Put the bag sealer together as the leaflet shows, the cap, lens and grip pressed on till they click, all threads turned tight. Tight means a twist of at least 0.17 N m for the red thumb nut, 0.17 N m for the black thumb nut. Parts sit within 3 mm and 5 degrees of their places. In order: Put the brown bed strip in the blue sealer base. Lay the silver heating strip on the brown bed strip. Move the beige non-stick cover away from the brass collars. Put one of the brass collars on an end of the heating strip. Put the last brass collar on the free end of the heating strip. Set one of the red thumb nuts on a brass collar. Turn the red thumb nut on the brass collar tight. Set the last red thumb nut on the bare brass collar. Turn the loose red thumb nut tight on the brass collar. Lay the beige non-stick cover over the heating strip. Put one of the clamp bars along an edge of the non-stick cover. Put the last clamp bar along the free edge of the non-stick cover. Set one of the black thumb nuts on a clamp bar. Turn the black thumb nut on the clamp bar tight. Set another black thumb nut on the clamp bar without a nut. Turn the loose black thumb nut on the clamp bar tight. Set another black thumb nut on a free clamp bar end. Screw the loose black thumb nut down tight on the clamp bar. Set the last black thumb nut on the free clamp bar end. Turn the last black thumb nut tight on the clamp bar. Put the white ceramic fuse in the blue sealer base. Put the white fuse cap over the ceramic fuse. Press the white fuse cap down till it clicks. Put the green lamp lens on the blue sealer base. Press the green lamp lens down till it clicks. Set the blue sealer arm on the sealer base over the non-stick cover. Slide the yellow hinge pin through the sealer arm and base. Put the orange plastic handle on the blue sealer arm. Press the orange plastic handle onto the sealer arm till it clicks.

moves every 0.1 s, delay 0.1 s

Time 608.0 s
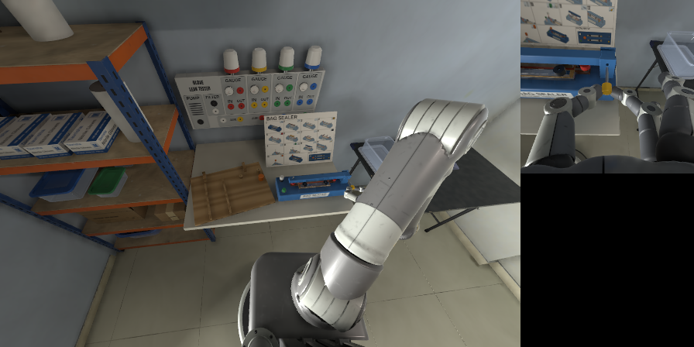C552 R613680368491552585599500510010t500481675i530594676m500514676r470594676e584552318

hold
R500500500
R500500502
R500500503
R499500504
R499500505
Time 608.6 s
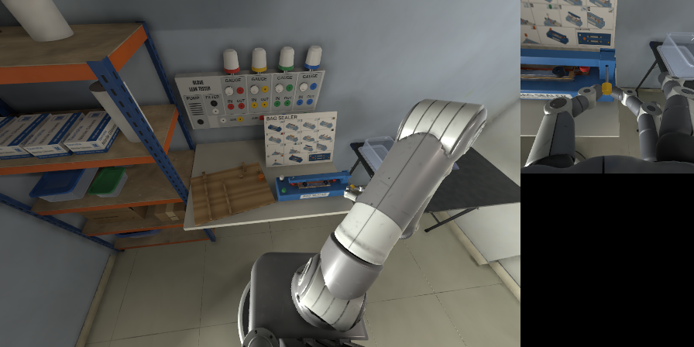C552 R613680369491552585599500510010t500481675i530594676m500514676r470594676e584552319

R499500505
R500500503
R500499503
hold
hold
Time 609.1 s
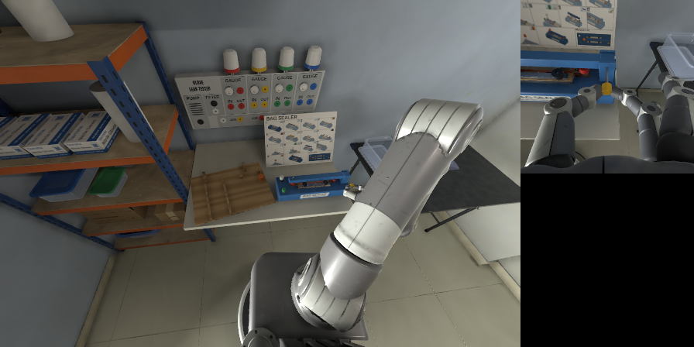C552 R613680371491552585599500510010t500481674i530594676m500514676r470594676e583552320

hold
R500500501
R500500499
R500500497
R500500496
R500500497
hold
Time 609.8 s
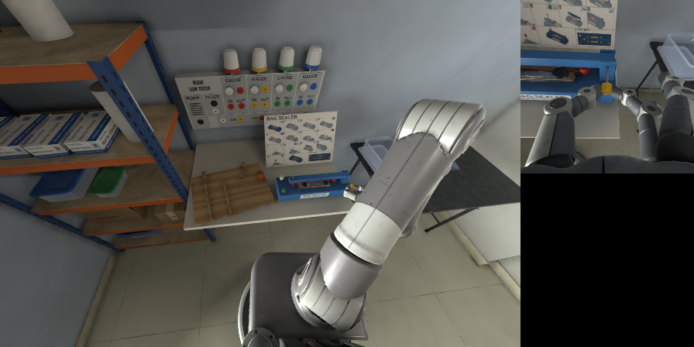C552 R613680370491552585599500510010t500481674i530594676m500514676r470594676e584552319

hold
hold
R501500499
R501500498
R500500498501500500500
R500500498
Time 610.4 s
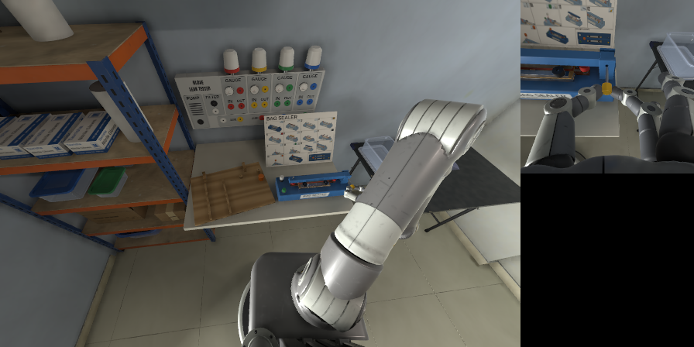C552 R614680369491552585599500510010t500481674i530594676m500514676r470594676e584552319

hold
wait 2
R499500501
R499500503
R499500505
R499500506
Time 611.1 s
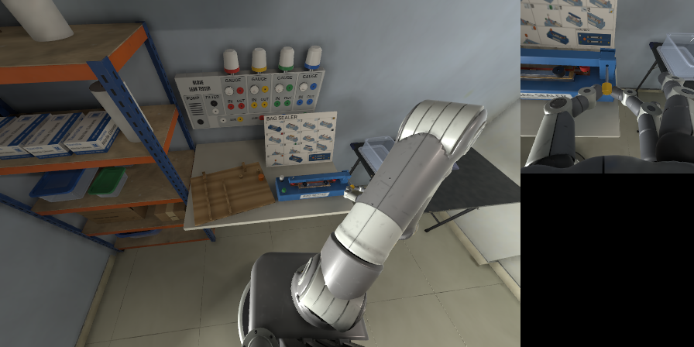C552 R613680370491551585599500510010t500481674i530594676m500514676r470594676e584553319

R499500505
R499499503
R500499502
hold
hold
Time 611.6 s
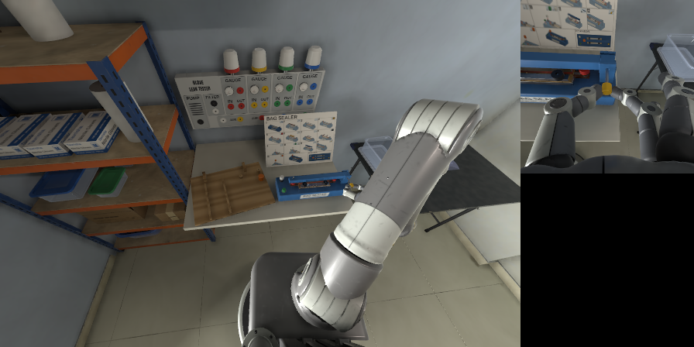C552 R613680372491551585599500510010t500481674i530594676m500514676r470594676e583553320

hold
R499500500
R499500501
R499500503
R500500504
R500500504t500520492m500468483
hold
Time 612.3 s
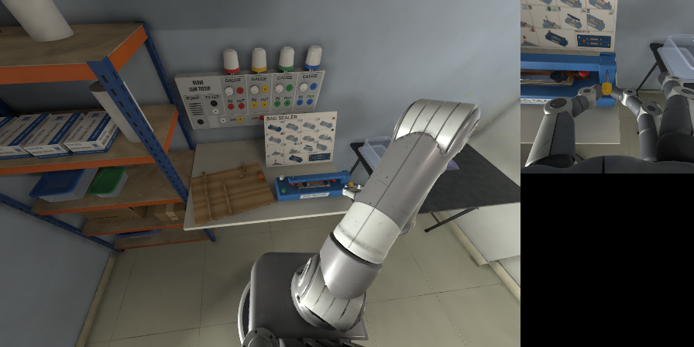C552 R613680373491551585599500510010t500481675i530594676m500514676r470594676e583553320

hold
hold
R499499503t500516494m500473487
R499499506t500513495m500477489
R499500509t500512496m500480491
R499500511t500510497m500482492
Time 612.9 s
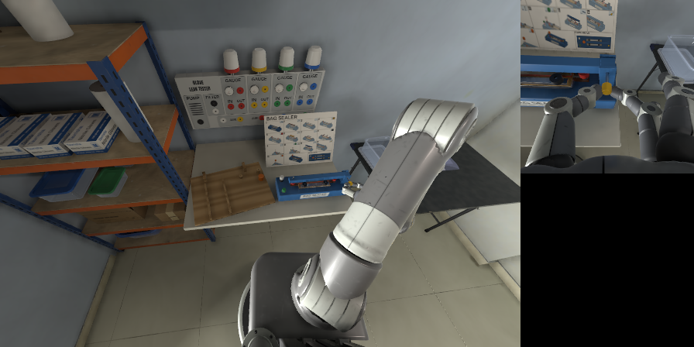C552 R613680375492551585600500510010t500481675i530594676m500514676r470594676e582553321

R498500511t500509497m500483493
R498499511m500485493
R499499509t500509497m500485494
R499499507t500508497m500486494
R499499506
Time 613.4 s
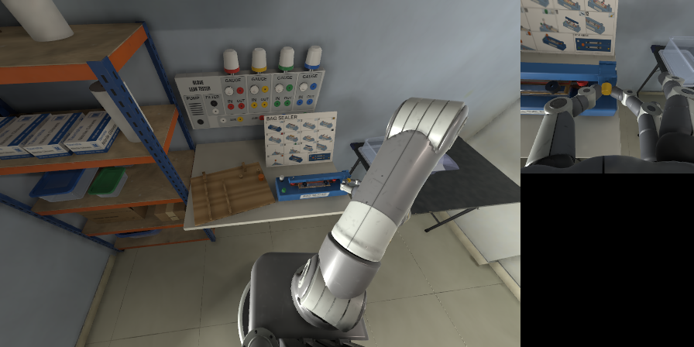C552 R612680380491552585599500510011t500480676i530594676m500515676r470594676e580553323

Rm500487494
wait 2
Rt500504499m500493498
R500499500t500499500m500499500
Rt500498500m500501500
R500499500t500497500m500502500
R500498497t500496500m500504500
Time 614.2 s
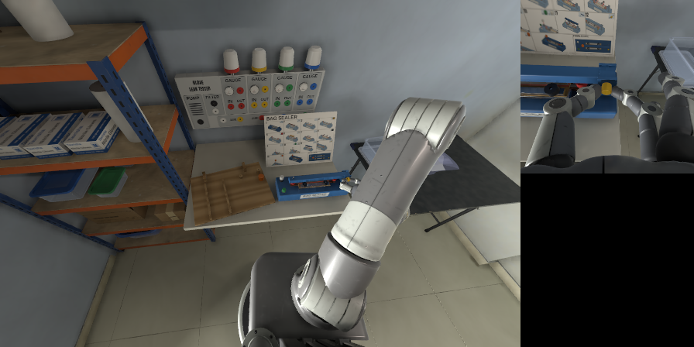C552 R612680381491551585599500510015t500478676i530594676m500517676r470594676e580553323

R500497494t500494500i500509496m500508501r500509496
R501496490i500517491m500508501r500519490
R501495487t500496500i500517490r500519489
R501496488i500516489r500515490
R501497492i500514490r500511491
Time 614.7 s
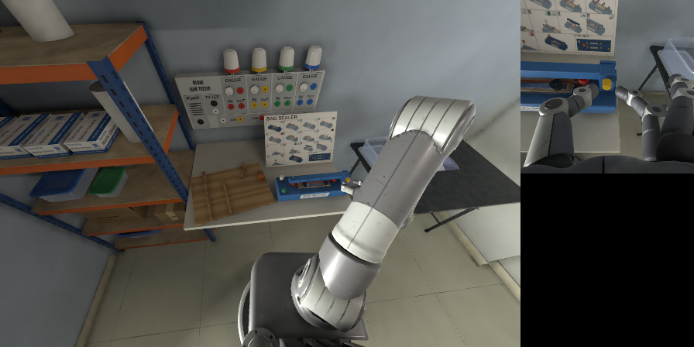C552 R612678376492551585600500510030t500472676i530612666m500525678r470614666e581551320

Ri500511492r500510492
R500499499i500507494m500501501r500507494
hold
Rm500501500
Rr500503497
